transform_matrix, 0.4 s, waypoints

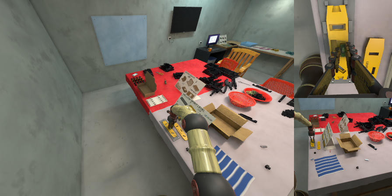R 683 331 39, -1 -1 -100, 85 -53 0, 13. Base. Camera 52 240 974, 64 39 -66, 52 -85 0
matrix: 0.533 0.846 -0.010 0.683 0.846 -0.533 -0.006 0.331 -0.010 -0.005 -1.000 0.039; gripper: 0.013
base: 0.000 0.000 0.000

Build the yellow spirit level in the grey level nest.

matrix: 0.532 0.846 -0.010 0.684 0.846 -0.533 -0.007 0.331 -0.011 -0.005 -1.000 0.039; gripper: 0.028
